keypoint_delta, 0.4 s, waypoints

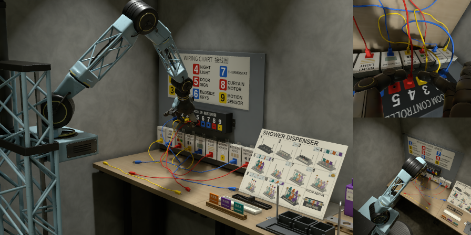R 49 475 2357, 8 84 54, -70 -34 63, 24, tips 0 -25 157, 30 123 158, 0 22 160, -30 125 156. Base. Camera 700, 0 18 98, 100 0 0

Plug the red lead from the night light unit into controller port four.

R498501497495497505500500497t500500500i500502498m500500500r500500500
